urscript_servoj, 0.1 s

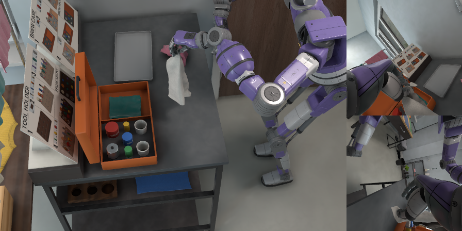R joints 52 58 -39 133 81 -54 -75, 395 -81 963, 58 27 -77, -43 90 0, 35, tips 15 22 124, 21 72 125, 4 72 125, -13 72 122. L joints 108 46 -73 115 50 -59 48, 569 53 1121, 34 -17 -92, -81 44 -38, 0, tips 17 -35 123, 23 -49 125, 4 -45 125, -13 -47 122. Torso joints 448. Base. Camera 720 1359 2507, -6 -58 -81, -99 12 -2
servoj([0.9109, 1.0183, -0.6803, 2.3235, 1.4217, -0.9438, -1.3053]) # right
rq_move(162) # right
set_thumb([0.015, 0.022, 0.124]) # right
set_index([0.021, 0.072, 0.125]) # right
set_middle([0.004, 0.072, 0.125]) # right
set_ring([-0.013, 0.072, 0.122]) # right
servoj([1.8872, 0.7991, -1.2821, 2.0085, 0.8735, -1.0232, 0.8339]) # left
rq_move(255) # left
set_thumb([0.017, -0.035, 0.123]) # left
set_index([0.023, -0.049, 0.125]) # left
set_middle([0.004, -0.045, 0.125]) # left
set_ring([-0.013, -0.047, 0.122]) # left
set_torso([0.448])
set_base([0.000, 0.000, 0.0000])

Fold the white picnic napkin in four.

servoj([0.9171, 1.0202, -0.6761, 2.3288, 1.4237, -0.9472, -1.2998]) # right
set_ring([-0.013, 0.073, 0.122]) # right
servoj([1.9404, 0.7959, -1.2711, 2.0565, 0.7786, -1.1396, 0.9914]) # left
set_thumb([0.018, -0.058, 0.114]) # left
set_index([0.019, -0.032, 0.117]) # left
set_middle([0.004, -0.039, 0.121]) # left
set_torso([0.446])
